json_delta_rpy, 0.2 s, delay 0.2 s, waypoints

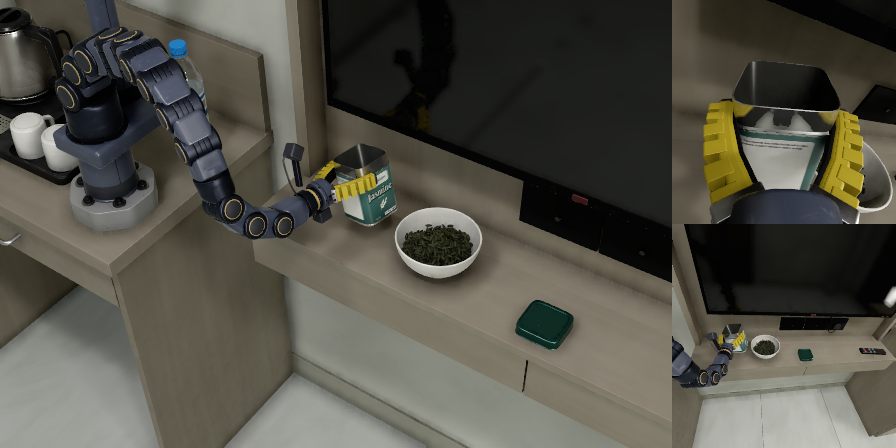R 455 156 162, 19 98 -2, 95 -18 24, 64. Camera 1220 -882 1226, -45 58 -67, 81 58 -4

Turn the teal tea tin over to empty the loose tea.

{"arm": {"position": {"x": -15.8, "y": 6.8, "z": -56.8}, "rotation": {"roll": 3.7, "pitch": 13.6, "yaw": 5.5}, "grip": 0.61}}
